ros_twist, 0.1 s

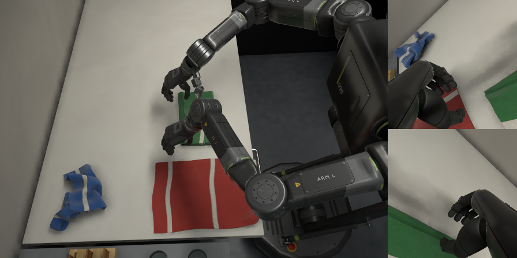R 555 -224 892, -8 0 -100, 100 -1 -8, 40, tips 15 19 124, 21 74 125, 4 74 125, -13 74 122, -28 77 109. L 550 -24 890, -8 0 -100, -100 1 8, 40, tips 15 -20 124, 21 -74 125, 4 -74 125, -12 -75 122, -27 -77 109. Base. Camera 483 540 1833, 2 -55 -84, -100 3 -4

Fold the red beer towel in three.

right_twist: {linear: {x: 0.060, y: 0.150, z: 0.005}, angular: {x: -0.05, y: -0.06, z: 0.00}}
right_gripper: {position: 0.040}
right_thumb: {thumb_x: 0.000, thumb_y: 0.000, thumb_z: 0.000}
right_index: {index_x: 0.000, index_y: 0.000, index_z: 0.000}
right_middle: {middle_x: 0.000, middle_y: 0.000, middle_z: 0.000}
right_ring: {ring_x: 0.000, ring_y: 0.000, ring_z: 0.000}
right_little: {little_x: 0.000, little_y: 0.000, little_z: 0.000}
left_twist: {linear: {x: 0.054, y: 0.150, z: 0.015}, angular: {x: 0.04, y: -0.06, z: -0.01}}
left_gripper: {position: 0.040}
left_thumb: {thumb_x: 0.000, thumb_y: 0.000, thumb_z: 0.000}
left_index: {index_x: 0.000, index_y: 0.000, index_z: 0.000}
left_middle: {middle_x: 0.000, middle_y: 0.000, middle_z: 0.000}
left_ring: {ring_x: 0.000, ring_y: 0.000, ring_z: 0.000}
left_little: {little_x: 0.000, little_y: 0.000, little_z: 0.000}
cmd_vel: {linear: {x: 0.000, y: 0.000}, angular: {z: 0.00}}
